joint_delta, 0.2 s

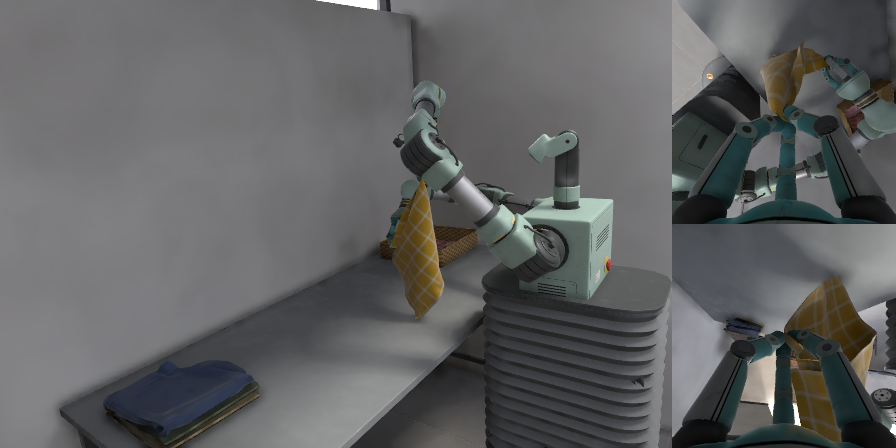R joints 91 25 -79 70 -83 86 26, 588 -8 995, -7 71 -70, -98 7 17, 0, tips 0 -7 148, 9 6 148, -4 1 148. L joints 141 23 -90 83 -98 131 15, 409 86 1260, 17 -10 -98, 98 -6 17, 1, tips 0 9 149, -5 -7 144, -7 2 144. Torso joints 269. Base. Camera -322 1380 1492, 63 -74 -24, -77 -63 -8

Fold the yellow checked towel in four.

R503500499500498500497557t500536471i457474455m540479455 L499501501499503500492553t500462470i472526464m540517462 B500500500
